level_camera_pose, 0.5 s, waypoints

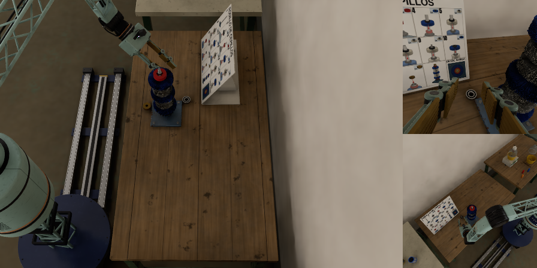R -175 1531 1169, 71 60 -37, -45 -2 -89, 50. Base. Camera 1712, -1 88 47, 100 1 0
R456883542571560463455498411050 B500500500

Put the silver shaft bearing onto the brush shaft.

R473912532569560460449500414050
